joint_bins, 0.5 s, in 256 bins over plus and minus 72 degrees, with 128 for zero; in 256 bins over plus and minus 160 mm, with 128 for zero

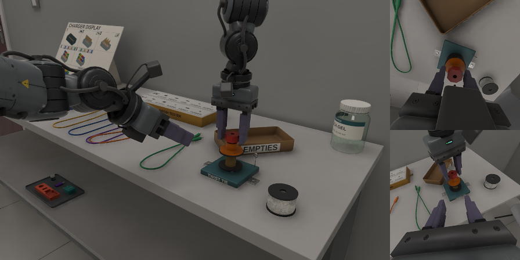R joints 4 45 -79 118 30 -27 -158, 304 -41 1088, 64 52 -56, 63 -78 0, 46. L joints 81 9 -126 86 -53 -7 -127, 419 53 1051, 0 0 -100, 90 -43 0, 45. Torso joints 741. Base. Camera 382 -642 1337, -7 93 -37, 100 8 2

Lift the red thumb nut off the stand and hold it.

128 128 128 128 128 128 128 124 128 128 128 128 128 128 128 1 128 128 128 128
